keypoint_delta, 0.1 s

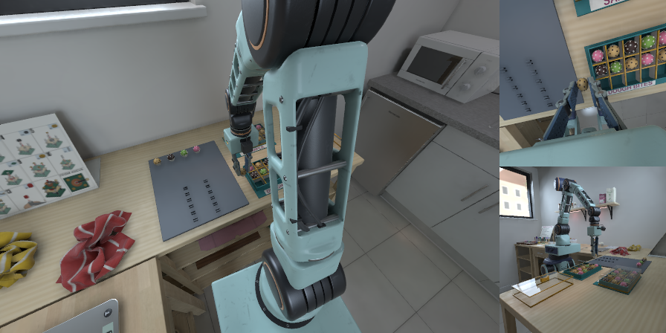R -27 528 453, 0 100 1, 89 0 45, 27. Base. Camera 627, 0 75 66, 100 0 0

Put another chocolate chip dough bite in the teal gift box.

R546506493507501502499500498
